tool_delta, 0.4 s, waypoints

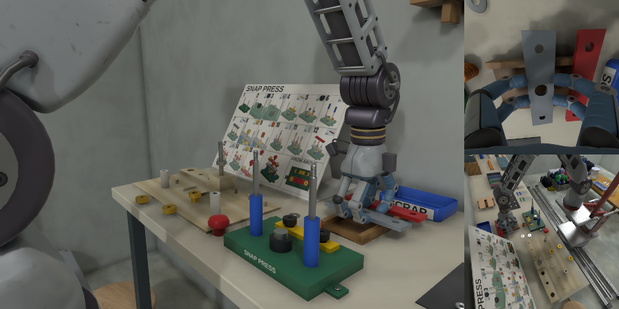R 252 267 599, 5 100 4, 81 -7 59, 33, tips 18 -25 129, 18 24 130, -18 24 130, -18 -25 130. Camera 1104, -1 22 97, 100 2 0

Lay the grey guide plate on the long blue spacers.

R501497479500500500485t500510496i500483492m500482492r500518492
